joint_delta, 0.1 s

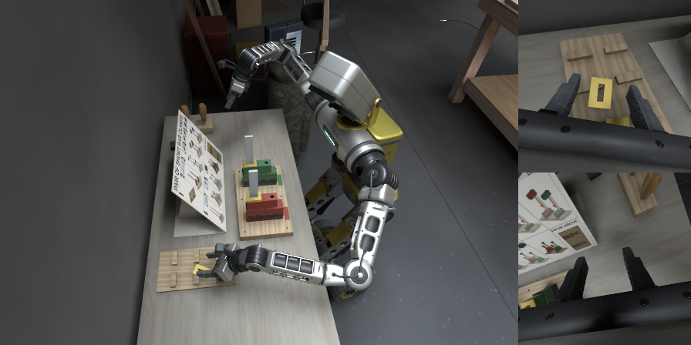R joints 147 78 -117 123 -88 97 61, 385 -358 265, 40 -15 -91, -34 -94 0, 49. L joints 47 47 -47 88 -114 41 -12, 623 216 68, 71 -44 -55, -58 -81 -10, 64. Torso joints 302. Base. Camera 615 790 1102, -20 -65 -74, -95 30 -1

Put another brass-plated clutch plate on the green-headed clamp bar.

L549497487433691588258500 B500500500
